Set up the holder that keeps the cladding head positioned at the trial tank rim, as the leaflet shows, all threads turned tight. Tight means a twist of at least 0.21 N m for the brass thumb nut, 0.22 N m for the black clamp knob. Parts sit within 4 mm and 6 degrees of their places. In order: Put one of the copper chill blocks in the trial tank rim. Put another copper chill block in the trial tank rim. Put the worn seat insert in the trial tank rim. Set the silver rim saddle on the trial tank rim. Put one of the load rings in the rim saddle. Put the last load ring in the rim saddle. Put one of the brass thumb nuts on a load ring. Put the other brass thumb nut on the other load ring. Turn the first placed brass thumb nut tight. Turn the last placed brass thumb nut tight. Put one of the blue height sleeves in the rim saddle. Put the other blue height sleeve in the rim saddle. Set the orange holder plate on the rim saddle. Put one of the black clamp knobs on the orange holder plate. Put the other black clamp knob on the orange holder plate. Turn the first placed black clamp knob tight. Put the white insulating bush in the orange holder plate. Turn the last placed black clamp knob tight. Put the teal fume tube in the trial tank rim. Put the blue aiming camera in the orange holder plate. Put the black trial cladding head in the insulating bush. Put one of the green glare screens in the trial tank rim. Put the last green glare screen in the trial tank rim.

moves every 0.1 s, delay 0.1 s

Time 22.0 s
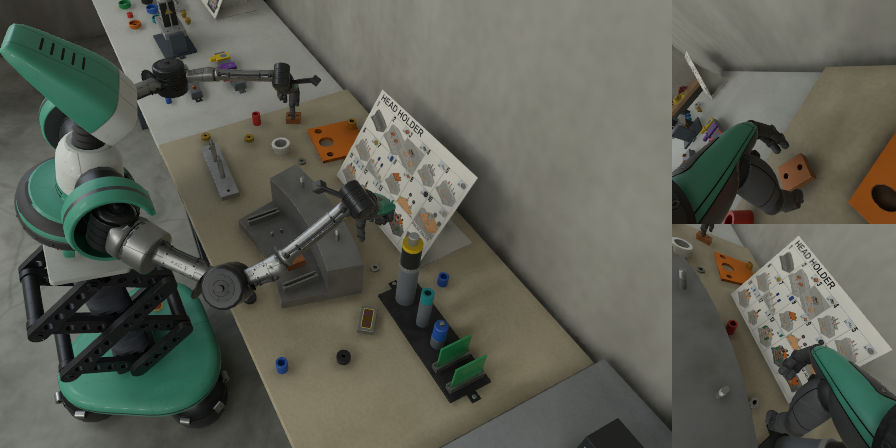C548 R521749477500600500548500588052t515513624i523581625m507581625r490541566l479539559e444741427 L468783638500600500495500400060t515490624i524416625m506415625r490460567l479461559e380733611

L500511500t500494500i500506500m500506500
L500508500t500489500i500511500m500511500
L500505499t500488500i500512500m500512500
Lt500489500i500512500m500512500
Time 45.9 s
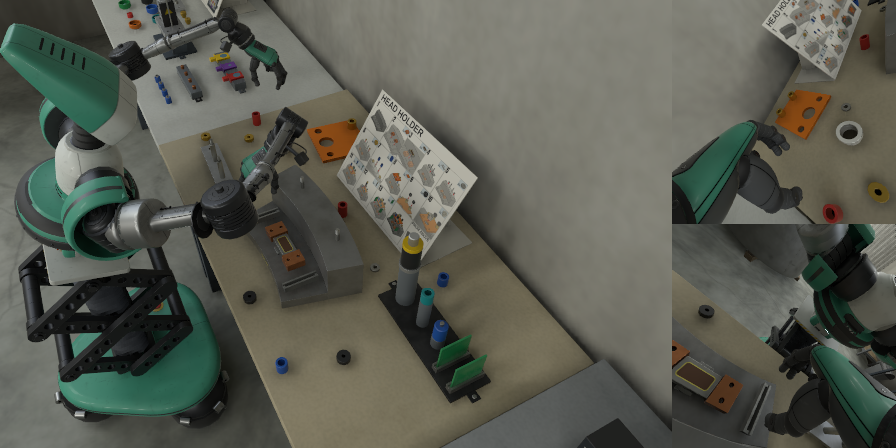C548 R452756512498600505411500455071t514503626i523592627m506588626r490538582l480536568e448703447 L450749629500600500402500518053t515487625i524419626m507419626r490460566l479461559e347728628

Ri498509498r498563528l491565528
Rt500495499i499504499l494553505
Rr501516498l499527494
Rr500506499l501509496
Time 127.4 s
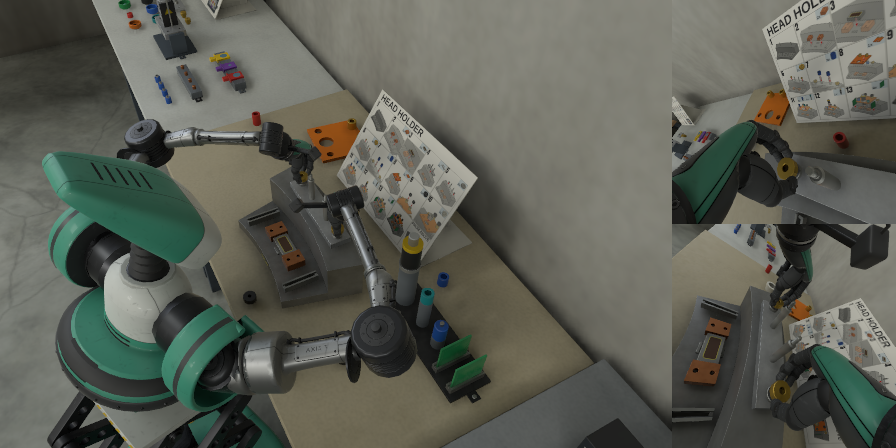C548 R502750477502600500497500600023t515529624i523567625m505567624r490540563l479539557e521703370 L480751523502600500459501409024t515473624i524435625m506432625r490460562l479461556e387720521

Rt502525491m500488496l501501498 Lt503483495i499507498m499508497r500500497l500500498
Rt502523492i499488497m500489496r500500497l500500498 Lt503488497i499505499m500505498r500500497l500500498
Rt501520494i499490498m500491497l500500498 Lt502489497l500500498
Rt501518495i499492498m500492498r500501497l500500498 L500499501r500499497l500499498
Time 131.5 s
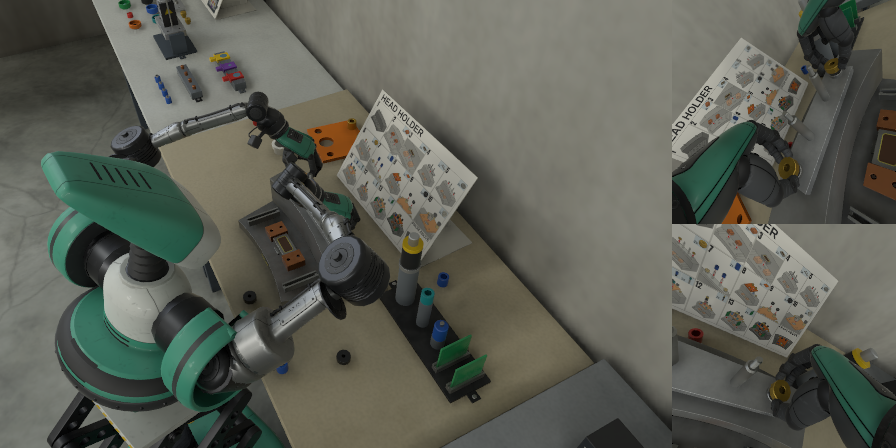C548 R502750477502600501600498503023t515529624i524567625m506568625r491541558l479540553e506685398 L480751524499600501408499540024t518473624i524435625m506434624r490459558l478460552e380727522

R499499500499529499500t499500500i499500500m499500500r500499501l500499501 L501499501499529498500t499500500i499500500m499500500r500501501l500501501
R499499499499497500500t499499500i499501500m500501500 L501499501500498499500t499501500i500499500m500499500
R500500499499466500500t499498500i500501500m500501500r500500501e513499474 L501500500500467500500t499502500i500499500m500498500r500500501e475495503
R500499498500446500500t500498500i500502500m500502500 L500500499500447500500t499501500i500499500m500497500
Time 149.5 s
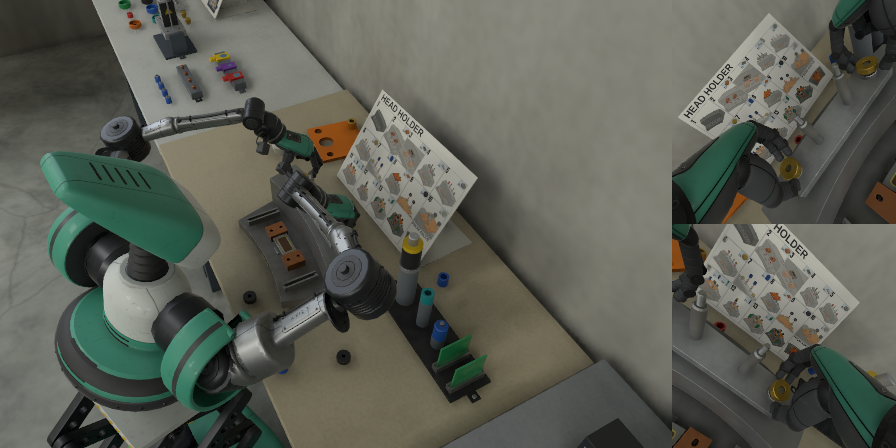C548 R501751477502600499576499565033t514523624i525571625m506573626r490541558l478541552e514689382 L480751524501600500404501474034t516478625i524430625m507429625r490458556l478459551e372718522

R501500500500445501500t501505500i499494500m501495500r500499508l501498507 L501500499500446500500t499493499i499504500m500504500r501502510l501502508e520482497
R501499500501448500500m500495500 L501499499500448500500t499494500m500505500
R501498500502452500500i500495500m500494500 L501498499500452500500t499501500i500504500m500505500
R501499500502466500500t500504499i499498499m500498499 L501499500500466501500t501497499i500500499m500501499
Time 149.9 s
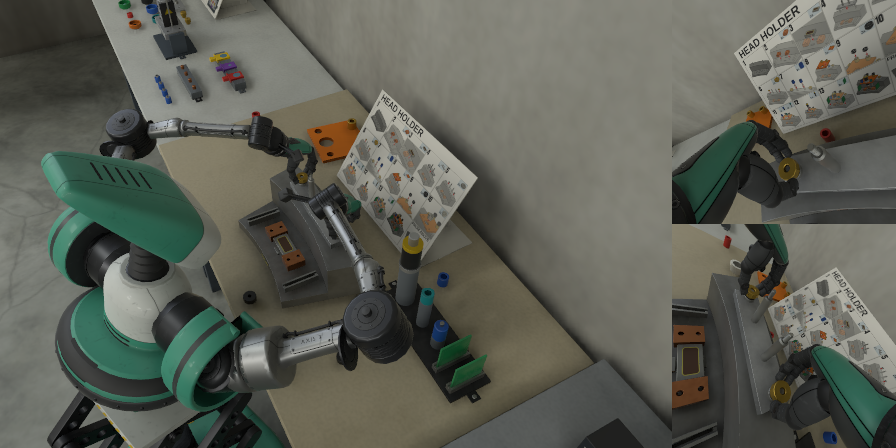C548 R501751477502600499514500599026t515527625i524567626m506569626r490540566l479539559e519698371 L480751524502600500445501417028t515476625i523433625m507433626r491460566l479461559e381712521

Rt501512496i499495498m500494497r500500498l500500498 Lt501486497i500504499m499505498r500499498l500500499
R500499500500512500500t501518494i498492497m500492496r500500497l501500497 L499500500500512501500t502476493i499508498m499509496r500500497l500500497
R499499500500534501500t500517495e492480507 L499500500500534500500t503473492i499510498m499511496e474507505
R499499501500548500500t499514496i499492498m499493498r500500497l501501497 L498500501500548500500t503474491i499509497m500512495r499500497l501500497
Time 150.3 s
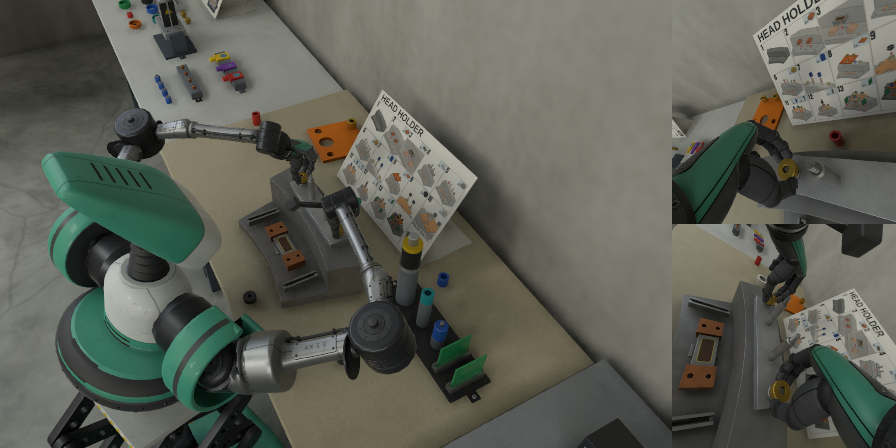C548 R502751477502600500521500598024t515528624i524567625m507569625r490540563l479539557e519697371 L480751523501600500439501421024t515473624i523436625m506434625r491460563l479461557e380713521

R499499500501554500500t500517495i499491498m499491497r500500497 L499500502501555500500t502476492m500511496r499500497
R499499500501557500500t501520494i499489497m499489496l500500498e481471538 L500500502501558500500t500479493i499508497m500509496r500500497l501499498e480514503
R500499500500557500500t502520494r500500497l500500498 L500500502500558500500t499481494i498507498m500508497r500500497l500500498
R500499500500556500500l500500498 L500500502500557499500t498482494i498506498m500507497l500500498
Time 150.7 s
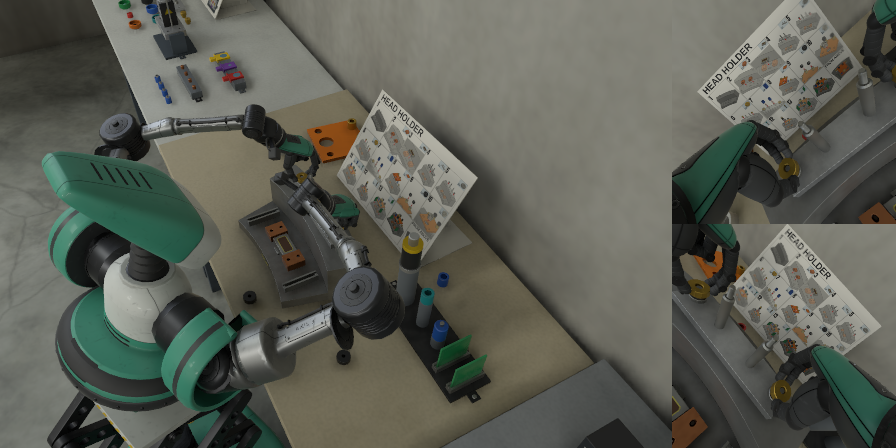C548 R501751477501600501583499556024t515529624i524567625m506569625r490540560l479540554e512687384 L480751524500600500401500485023t517473624i524435624m506434624r490460560l479460554e372718522

R500500500500557499500t502518494r500501497l500501498e474486550 L500500502500557499500t497483495r500499497l500500498
R500500500500557499500t501515495i498491497m500491497 L501500502500558499500t497485496i499506499m500506498
R500499500500544500500t500507498i499496499m500496499r500501500 L501500502500545499500t498494498i500503499m500503499r500500499
R500499499500525500500t499500500i500501500m500501500r500499501l500499501 L501500501500526499500t500501500i500501500m500501500r500501502l500500501
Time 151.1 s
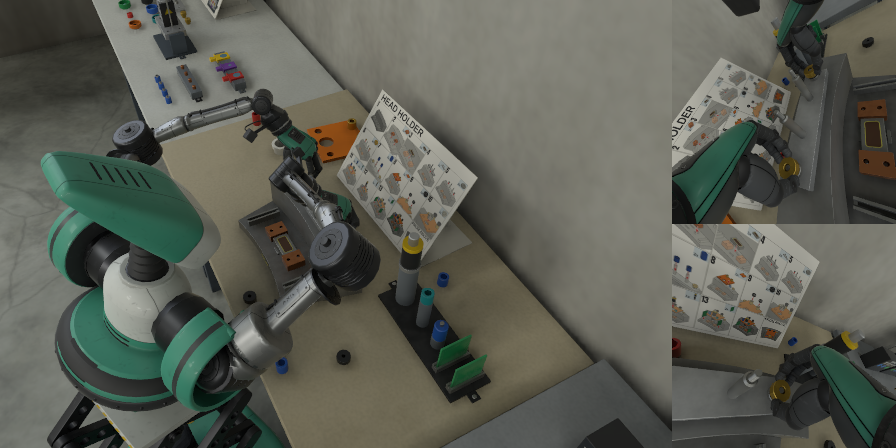C548 R502751477502600501599498486024t515529624i525567625m506569625r490541557l479541552e504684402 L480751524500600500417500555024t518473624i524434625m506434625r490459557l479460552e382723522

R500499499499493500500t500499500i500501500m500501500e500497495 L501500501500494500500i500499500m500499500
R499499499499463500500t500499500i500502500m500502500r500499501 L500500500500464500500t499502500i500499500m500498500e473493503
R499499499499446500500t500498500i500502500m500503500 L499499500500447499500t499501500i500498500m500497500
R500499498500442500500t500497500i500503500m500504500e526510450 L500498498499443499500t500503500i499498500m500496500
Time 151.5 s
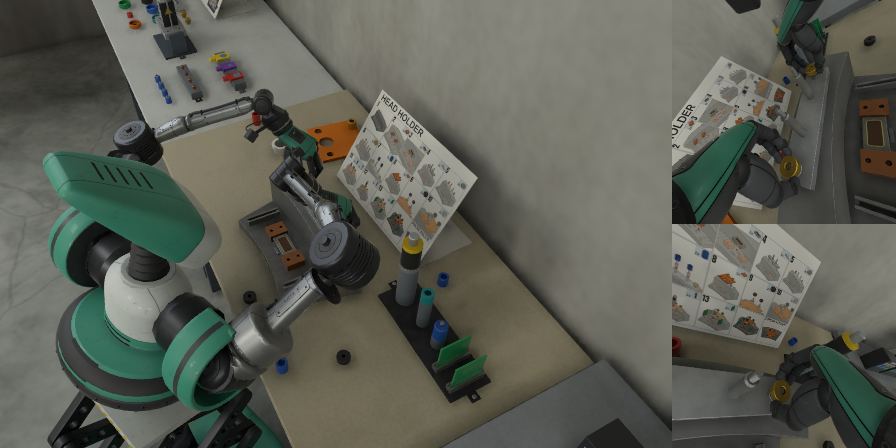C548 R501751477502600500598498520029t515526624i525570625m506571625r490540559l478540553e507684395 L480752524500600501403500523029t518476624i524431625m506432625r490460559l478460553e375721522

R501500498500443500500 L501499498499444499500
R501500499500443501500t500497500i499502500m501500500r500500502l500500503 L501500498499444499500t500502500i500499500
R500500500500444501500t500502500i499497500m501497500r500501507l501499506e520526457 L500500499500445500500t497497501i501501501m501502501r500500507l500501506e512482496
R501499500501446500500t500504500i499495500m500495500 L501499499500447500500t497496501i501503501m501504501
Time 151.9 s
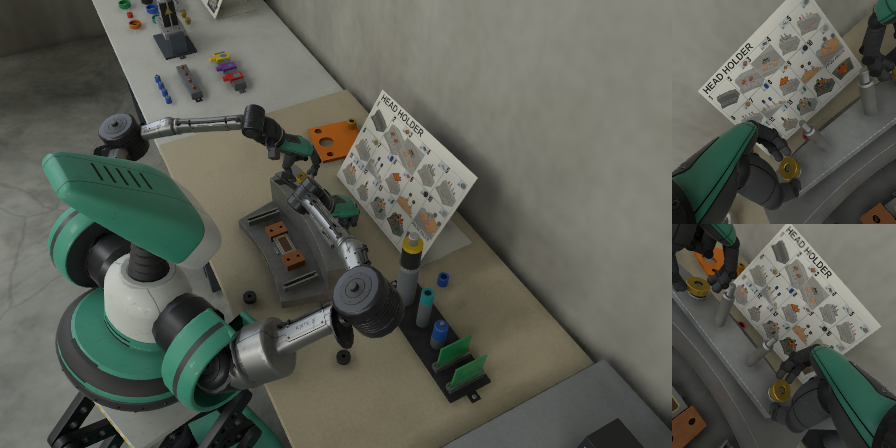C548 R502751477501600499556500583033t515524624i524571625m506573625r490540562l478539556e516692377 L480752524501600500414501449033t517478624i524430625m506430625r490460561l478460555e373715522

R501499499501448500500m500495500 L501498500500449500500t498495500i500504500
R501499500501457500500t500503500i500496500m500495500 L501500499500457500500i500502499m500501499
R501499501501473501500i499498499m500498499 L501499500500472501500t501490498i499503499m500502499r500499498l501500499e524491495
R500499500501495501500t501514496i499493498m500493497r500500498l500501499e500501498 L500500500500495501500t502485496i499505498m500505497r500500497l501500497
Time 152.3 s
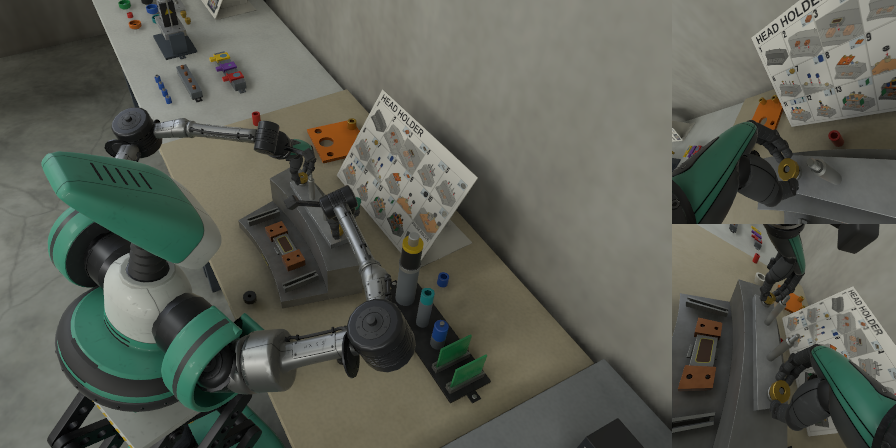C548 R502751477502600499501501600027t516526624i524567625m506568625r490541566l479539559e520700370 L481751524502600500455501411027t514475625i524434625m506432625r490460566l479461559e384710520

R499500500501521500500t502524492i498489497m499491496r500500497l500500497 L499500501500522501500t503479494i499508498m499509497
R499500500501540500500t501521493i499490497l501500497 L499500501500541501500r500500497l501500497
R499499501501550500500t501518495i499490498r500500497l501500497e487473520 L499499501500550500500t502478493i499508498m500510497r500500497e469512504
R499499501500554500500t502519494i499489497m500490497r499500497 L499500501500554500500t500479494m500509497l501499498
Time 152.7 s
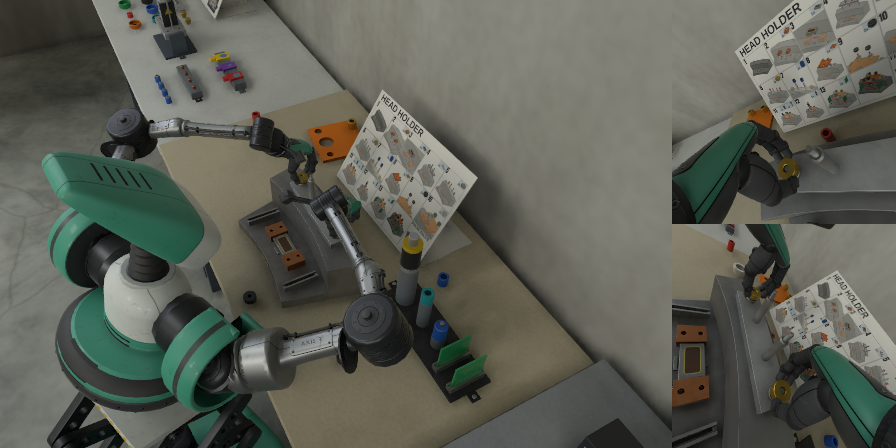C548 R501751477501600500544499590024t515529624i524567625m506569625r491540562l479539556e517694374 L480752523501600500421501438024t517473624i523435625m506434625r491460562l479461555e376713521

R500500500500556500500t502521493m500489496l500500498e479471541 L499500502500556500500t499480494r500500497l500500498
R500500500500556500500i498489497r500500497l500500498 L500500502500557500500m500508497l500500498
R500500500500557499500t502519494i498490497m500490497l500500498 L500499502500557499500t498482495i499507499m500507498r500500497l500500498
R500500500500558499500t502518494r500501497l500501498e473488551 L500500502500558499500t497483495i499507498r499499498l500499498
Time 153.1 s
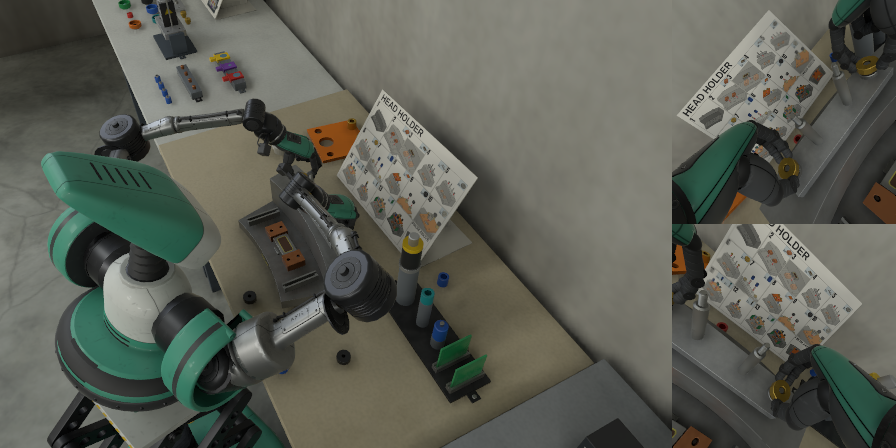C548 R502751477501600501594498533024t515529624i525567625m506568625r490540559l479539553e509684391 L480752524500600500401500510024t517473624i523435625m506434625r491460559l479461553e374719522

R499500500500555500500t502513496i498493498m500493498 L501500502500555499500t498487497i499505499m500505499l500499499
R499500500500538500500t500505499i499498499m500498499r500500501l500500501 L501499502500540499500t499496499i500502499m500502499r500500501l500500501
Rt500499500i500501500m499500500 L501499501499518499500t500501500i500500499m500500499
R500500499499483500500t499498500m500501500e505498487 L501500501500485500500t499501500i500499500m500499500e488496501
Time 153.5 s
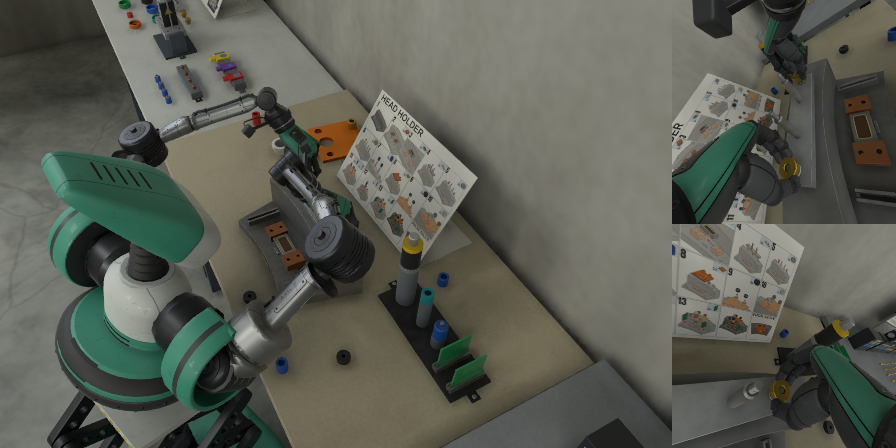C548 R502751477502600501598498480026t515528624i524568625m506570625r490541559l479540553e502683404 L480752524501600500420501560026t519474625i524433625m506433625r490460559l479460553e383723521

R500500499499457500500t500498500i500501500m500501500 L500500500500458500500t499502500i499499500m500498500
R500499498500444500500t500498500i500502500m500502500e525504451 L499499499499444500500t499502500i499498500m500497500
R500498498500442500500t500497500i500503500m500503500 L500498498499443499500t500503500i499498500m500496500
R500499499500442500500 L501499498499444499500
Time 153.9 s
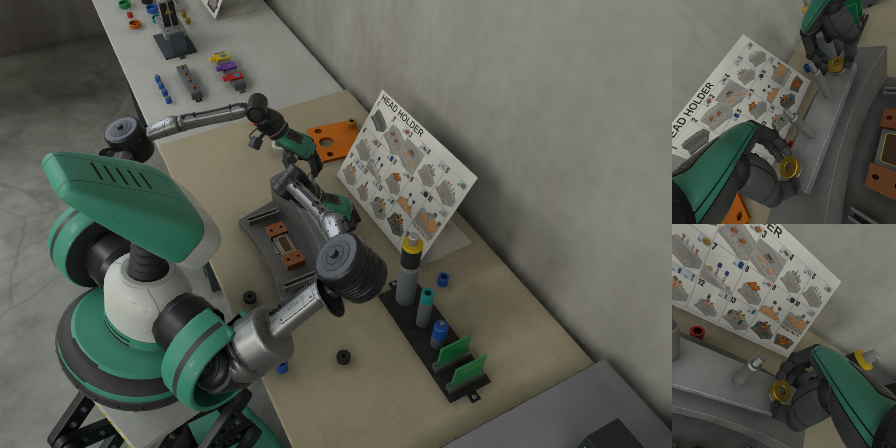C548 R502751477502600500590498544031t515525624i525571625m506572625r490540559l479539554e510685388 L480752524500600500400500498032t517477625i523431625m506430625r491460559l479460553e372718522

R500500500500443500500t500497500m501500500r500500502l500500502e523524454 L501500499499444499500t499502500r500500502l500500502e503482498
R501499500500444501500t500504500i499495500m500495500r500500507l500500506 L501500499499445500500t498494500i501503501m500504501r499500507l500501506
R501498500501447501500t500504500i499495500m500495500e515526468 L501498499500447500500
R502498500501450501500i499495500m500495500 L501499499500450500500i500505500m500505500l500500504
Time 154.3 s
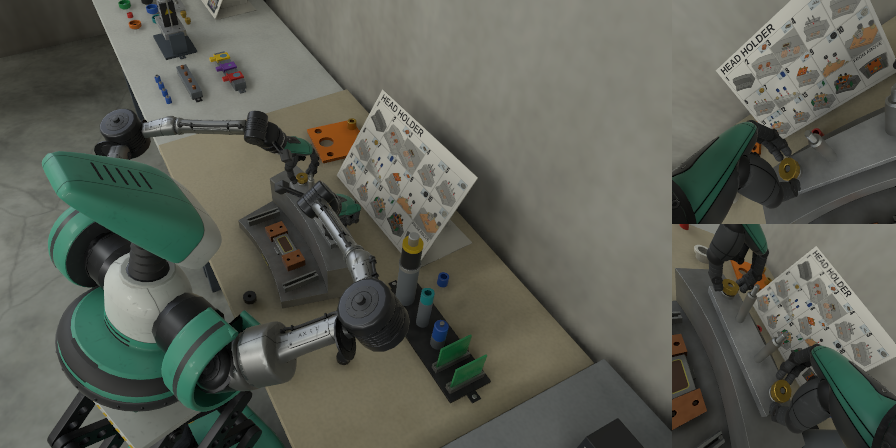C548 R501751477502600498535501594028t515526624i524568625m506570625r490540565l478539559e518695373 L480752524501600500428501431029t515476625i524432626m506432626r490460565l479461558e377712521

R501499500502462500500i500499500m500499500 L500499500500461500500t500496499i500502499m500501499
R501499500502477500500t501511498i499494499m500494498r500500498l501500499 L500500501500477501500t501490497i499504498m500503498r500499498l500499499
R500499500501490500500t502522493i499488497m500489496r500500497l501500497 L500500500500490501500t501486496i499505498m500505497r500500497l501500497
Rt501522493 L500499500t502484496i499506499m500506498l501499497
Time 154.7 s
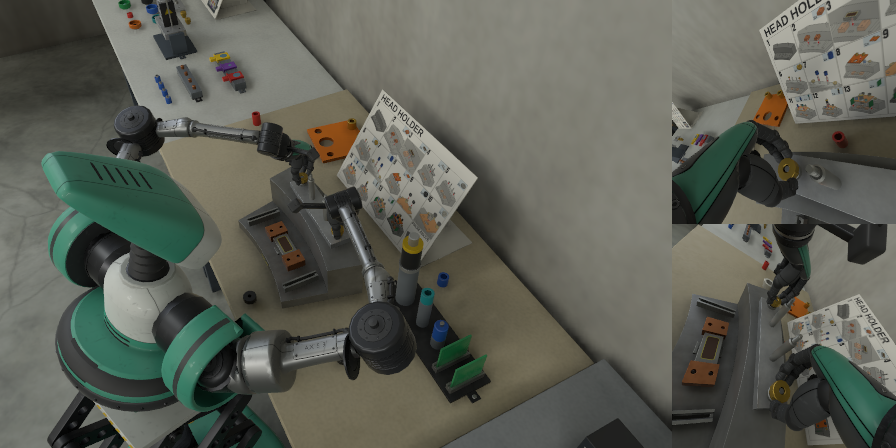C548 R502751477502600500498500600025t516528624i524567626m506568625r490540564l479539558e520701370 L480752524502600500459501409025t514474624i523435625m506433625r490460564l478460558e384709520

Rt500515495i499492497m500493497r500500497l501500497 Lt503479494i499508498m500508497r500500497
Rt500513496i498494498r500500497 Lt504478494m500509497r500500497l501499498
Rt499512497m500494498l500500498 Li499509498m499510497l500500498
Rr499500497l500500498 Lt504479494i499508498m499509497r500500497l500500498
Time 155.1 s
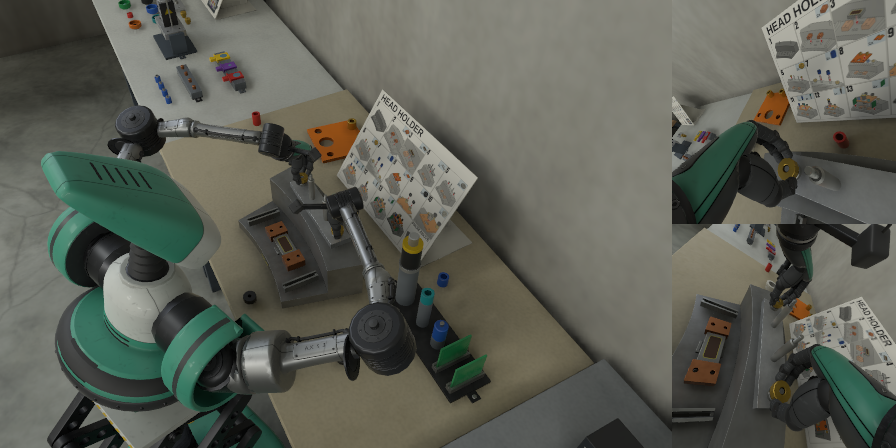C548 R502751477502600500497500600024t516528624i524567625m506568625r491540561l479540555e520701370 L480752524502600500459501409024t514473624i524436625m506434625r490460561l479460555e385709519

Rt500513496l500500498 Lt503481495m500508498l500500498
R501499501r500501497l500501498 Lt503483495i499506498m500507498r500499497l500499498
Rl500501498 Lt503485496i499505498m500506498l500499498
Rt500515496i499493498r500501498l500501498 Lt502486497m500505498r500499498l500499498
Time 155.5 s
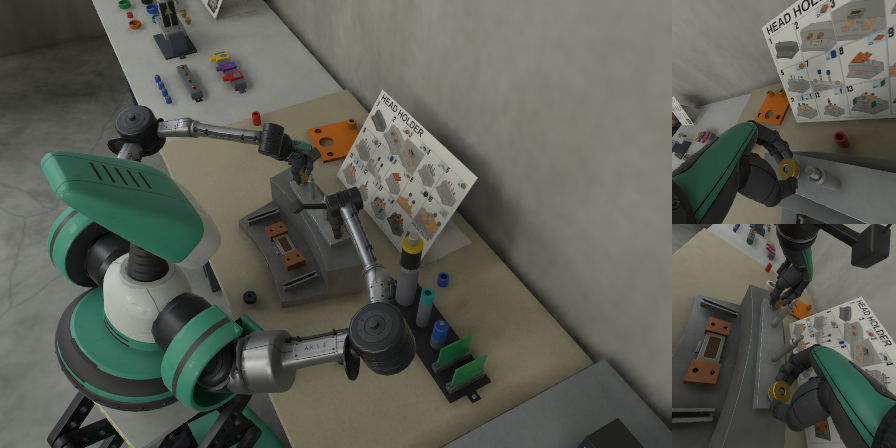C548 R502751477502600500497500600025t516527624i523567625m506567625r490541558l479541552e520701370 L480752524502600500459501409024t514474624i524435625m506434625r490459558l478459552e385709519

Rt500519495i499492498m500492497 Lt502487497i499504499r500499499
Rt500521493i499490497m500491496r499501499l500501499 Lr500499499
Rt500522493 Lt502487497r500499499
R501498501500505500500t500520494m499492497r500501499 L500500500500505500500r500499499
R500498501500522500500i498492498r500501499e494485502 L500500500500523500500m500504499r500499499e482503503
R500499501500539500500 L500500500500539500500
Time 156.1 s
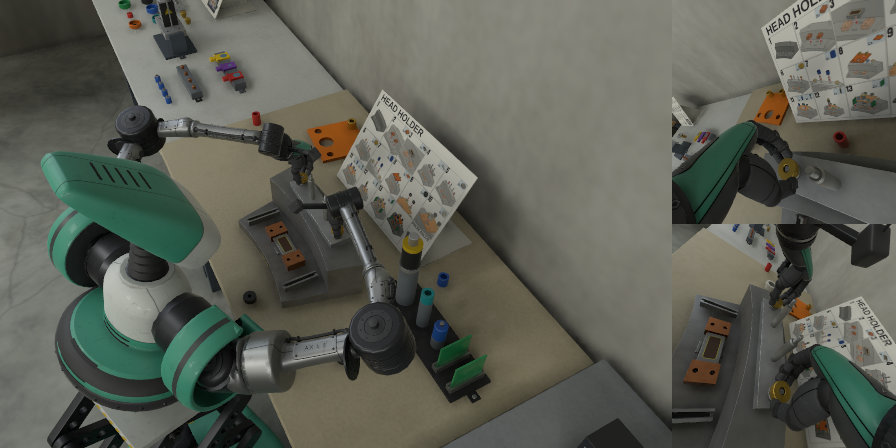C548 R502751477501600500502500600024t516527624i524566625m506567625r490542556l478542551e519699371 L480752524501600500454501411025t515474624i523435625m506434625r490458556l478458551e382710520

R499499500500550499500t500519494e491480518 L499500501500549500500
R500499501501553499500 L500500501500553500500
R500499501501555499500t501517495i499492498 L500500501500556500500
R500499500501556500500e480478545 L500500501500556499500t499488497
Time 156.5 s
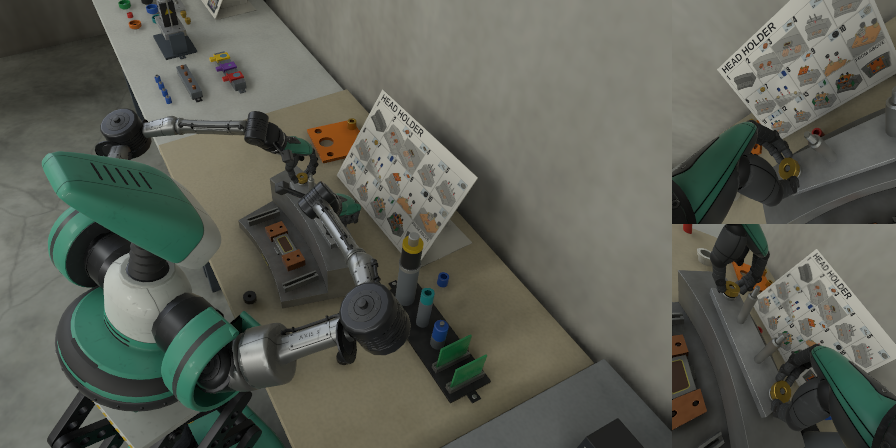C548 R501751477502600500565499576024t514528624i524566625m506568625r490542556l478542551e515691381 L480752524500600500409500460025t517474625i523435625m506434625r490457556l478458551e372715522

R500499500500557500500 L500500502500556499500
R500500500500557500500t501516495m500492497e474485549 L500500501500557499500t498489497
R500500500500556500500t501513496i499493498m500493498e471488547 L501500501500557500500t498490498i500504499m500503499
R500499499500542499500t500505499i499497499m500497499 L501500501500543499500t499496499i500502499m500501499
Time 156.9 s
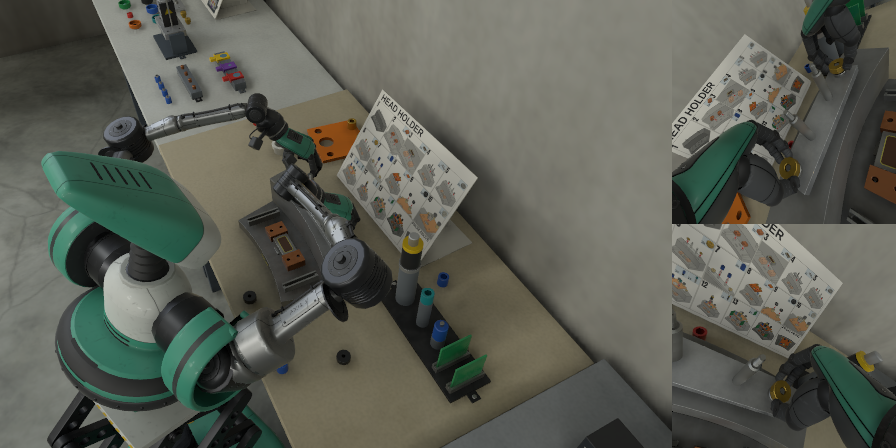C548 R502751478501600501600498508024t515529624i524567625m506569625r490543556l478542551e506685400 L480752524500600500407500536025t517474625i524434625m506434625r490457556l478458551e379721522

R499499499499522499500t500499500i499500500m499500500 L501500500500523499500t500501500i499500500m500499500
R499499498499490500500t500499500i500501500m500501500 L500500500500490500500t499501500i499499500
R500499498499461501500t500498500i500501500m500501500e516499469 L500500499499461501500t499502500i499499500m500498500e472491502
R500499498500445501500t500498500i500502500m500502500 L499499498499446500500t499502500i500498500m500497500
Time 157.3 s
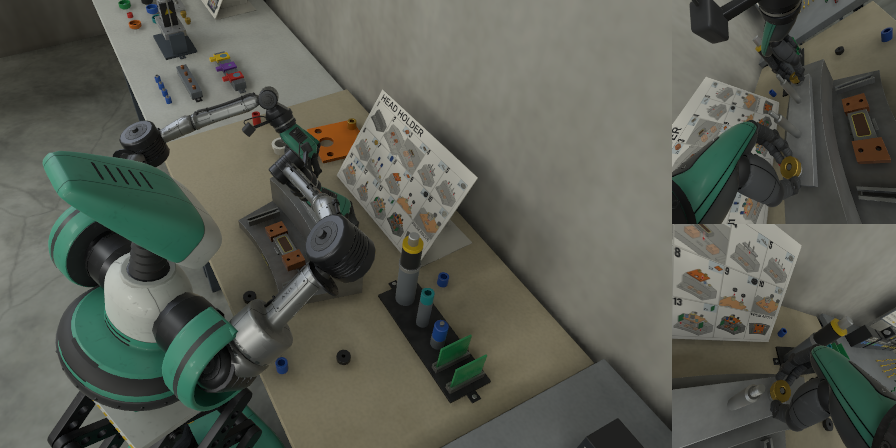C548 R502751478502600500600498493028t515527624i524569626m505570625r490542556l478542551e506684399 L480752525501600500413501549028t518476625i524432625m506433625r490457556l478458551e378721522

R500499498500443500500t500497500i500503500m500503500 L499498497499445499500t500504500i500497500m500495500r500500501
R500500499500444500500m500501500e524516451 L500500498499446500500t499503500r500503503l500500503
R500500500500444500500t500498500r500500501 L501500499499445500500i500498500r500502506l500501503
R500500500501444500500t500502501i500496500m501497500r500498510l501497509 L501500499500445500500t498495500i500503500m500503500r500502509l501502508e513481497
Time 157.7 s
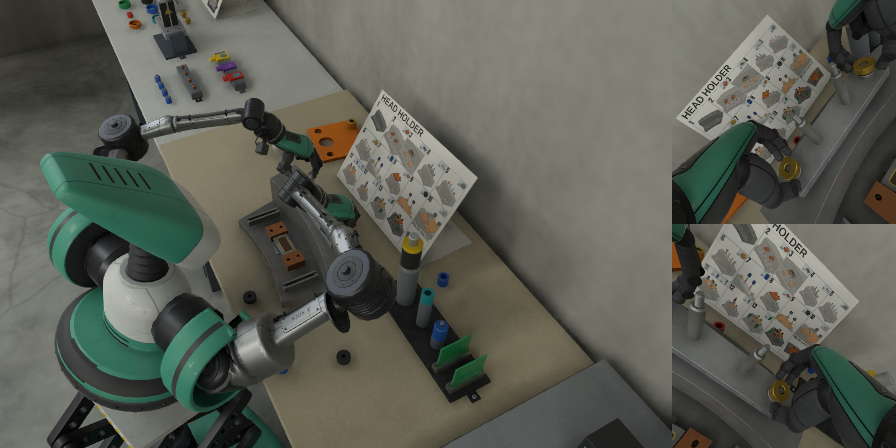C548 R502751477502600499577499564033t515524624i524571625m505572625r490542556l478542551e514690381 L480752524501600499403501475036t517479625i523429625m506428625r490459558l478459553e372715522

R501499499501446500500t500504501i500494500m501495500 L501499499500447500500t498493500i500505500m500505500r500500507
R501499499501448501500m501495500e512525475 L500499499500449500500i500505500
R501499500501457501500t500502500i499499500m500499500l500500502 L500499499500457500500t500499499i500504500m500504500
R501499501502472500500t501508497i499496498m500496498r500500499l500501499 L500499500501472501500t501493498i500502499m500501499
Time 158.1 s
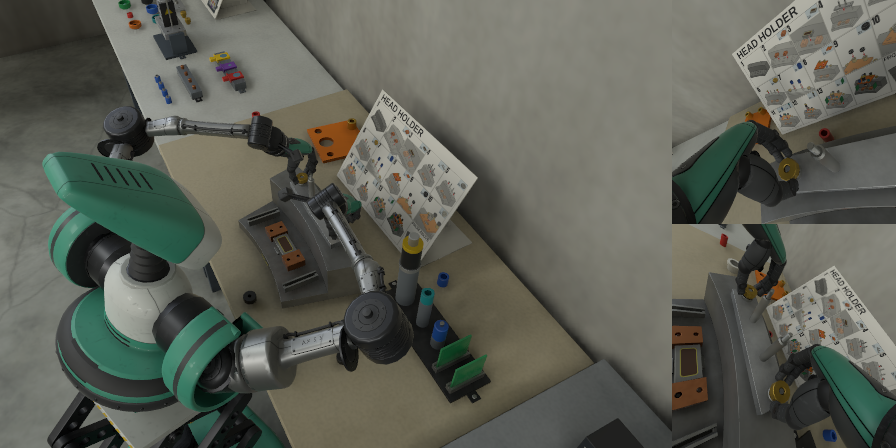C548 R502751477502600499515501599027t515526625i524567626m506569626r490540566l479539560e519699371 L480752524502600499443501418028t514476625i523433626m506432625r490460566l479461559e381709520

R501499500502495500500t501516495i499493498m500494497r500500497l501500497 L500500500501495502500t502486496i499505498m500505498r500500497l500500498
R499499500501521500500t501516495i499493498l501500497 L499500500500522501500t502482495i499506498m500507497e486501502
R498499500500540500500t501520494i499491498m499493498r500500497l501500497 L499500501500541500500r500500497l501500497
R498499501500550500500t501521494i498489497m499491497r500500497l501500497e487471521 L499499501500550500500t502478494i499508498m500509497r500500497
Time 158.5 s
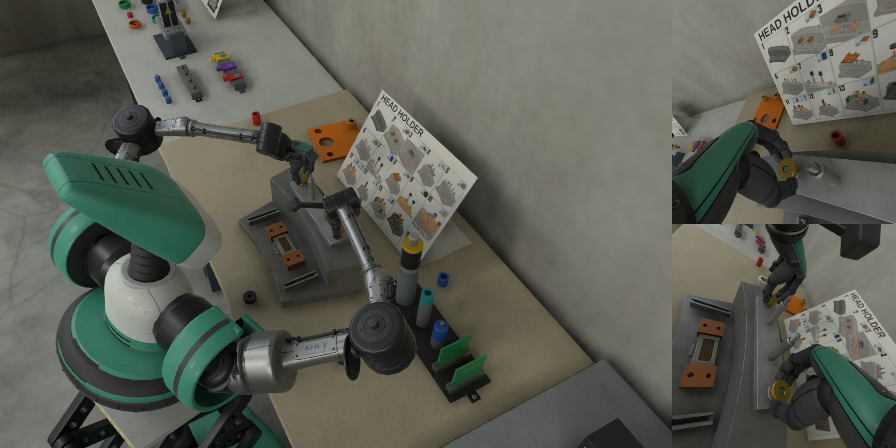C548 R502751477502600500519500598024t515528624i524567625m507568625r490540563l479539557e519697372 L480752524501600500440501420025t515474624i523435625m506433625r490460563l479460558e378710521

R499499501501554500500i498488497m500490497 L499500501501554500500t501476492i499510497m500510496r500500497l501499498
R499499501501555499500t503520494r500500497l500500498e480472540 L500500501500555500500r500500497l500500498
R500499501500555499500t503518494i498489497l500500498 L500500502500555499500t500478493i499509497r500500497l500500498
R500499501500555500500t503517495i498490497m499491497r500501497e475481548 L500499502500555499500t499479494m499509497l500500498
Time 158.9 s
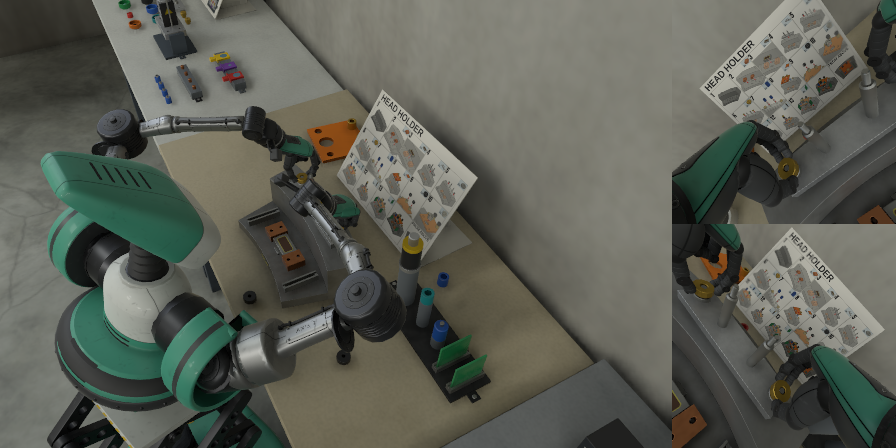C548 R502751477502600501580498560024t514529624i524567625m507568625r490540560l479539554e512687386 L480752523500600500402500481024t516473624i524435625m507433624r490460560l479460555e372716522

R500499501500556500500t503515496i498491498l500501498 L501499502501556499500t499480494i499508498m499508497r500499497l500499498e523521501
R499499500500555500500t502512497i499493498m500494498 L501499502500556500500t499485496i499506499m500506498r500499498
R499500500499540500500t500505499i500497499m501498499r500499500l500500501 L501500502499542499500t499494498i499502499m500502499r500500501l500501500
R499500500499519500500t499500500i500500499m501500500r500499501 Lt500501500i499500500m501500500l500501501
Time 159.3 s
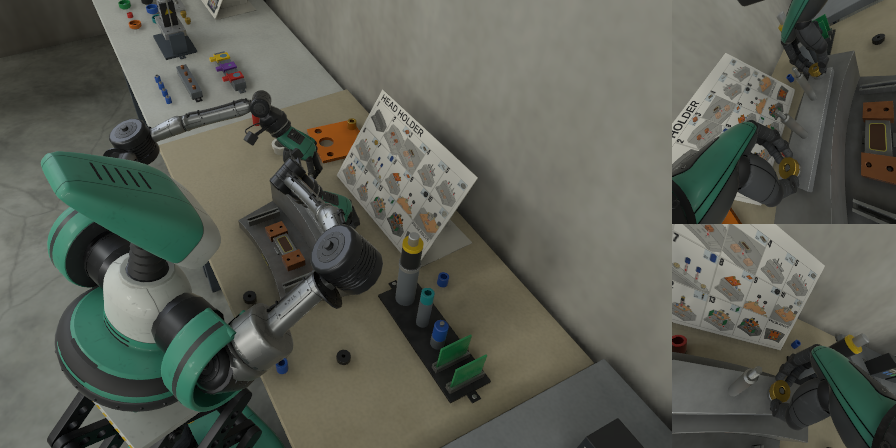C548 R502751477502600501599498488024t515528624i524567626m506568625r490541557l479540552e504684403 L480752524500600500415500553024t517473624i524434625m506434624r491459557l479459553e383722522

R499499499499487500500t500499500i500501500m500501500 L501500500500487500500t498501500m500498500
R499499499499459500500t500498500i500502500m500501500r500500501e515498468 L500499500500459501500t498502500i500499500m500498500
R499499499500444500500t500498500i500502500m500502500 L499499499500445500500t499502500i500499500m500497500
R500499498500443500500t500496500i500503500m500503500 L499499498500443499500t500503500i500498499m500497500
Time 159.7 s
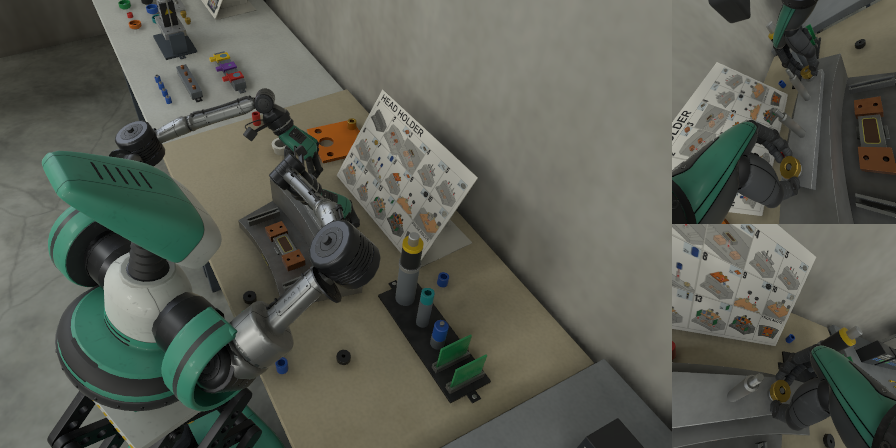C548 R502751478502600500599498515029t514526624i524569625m507570625r490540559l479539554e508684394 L480752524500600500404500529029t516476624i524432625m506432624r491460559l478460554e375721522

R500499499500444500500m500503500e525517451 L501500498499444499500i500498499e488483499
R501500499500444500500 L501500498499444499500t500501500
R501500499500444500500t501505500i499496500m500495500r500500507l500500506e518525459 L501499499499445500500t499495500i500502501m500503501r499500507l500501506
R501500499500447501500i499495500 L501499499500447500500i500502501
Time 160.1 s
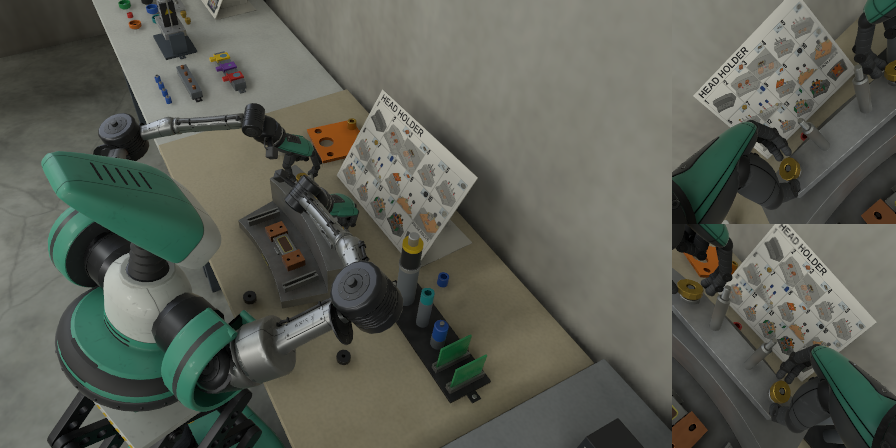C548 R501751477502600499560499580034t514523624i524572625m507573625r490540559l479539554e516692376 L480752524501600500411501454033t516478624i524430624m506429624r491460559l478460554e374715522

R502499500501449501500i500495500m500495500 L501500500500449501500t499495500i500503501m500504501e532485495
R502499501501460501500t500501500i500499500m500499500 L500499500500460500500t500498500i499500500m500501500
R502500500501476501500t500511497i499496499m500495498r500500499l500500499 L500499500500476501500t501491498i499503499m500503498r500500499l501499499
R500500500501502501500t500520494i499492498m499491497r500500497l501500497 L500500500500501501500t502482495i499507498m500507497r500500497l501499497
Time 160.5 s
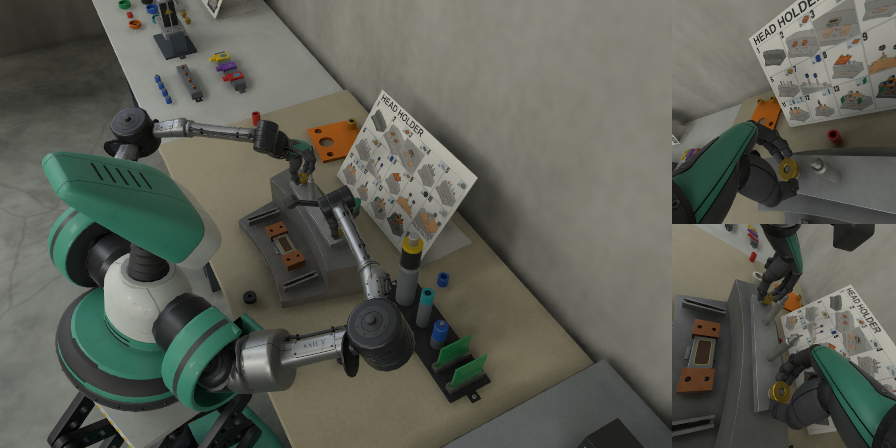C548 R502751477502600500502500600027t516526625i524567625m506569626r490540566l478539560e520701370 L480751524502600500454501411029t515476625i523432625m506432626r490460566l478461560e384710520

R499500500500527500500t500522492i499491497m499490496e494484504 L500500500500527501500t503477493i499510497m499510496
R498500501500544500500t500521493i499490497m500490496r500500497l501501497 L499500501501544501500t503477493r500500497l501500497
R499500501500551500500t502520494r500500497e486471523 L499500501501552500500t502477493i499509498m500511496r500500497
R499500501501554500500t503519495l500500498 L499500501500555500500t500477493l501500498
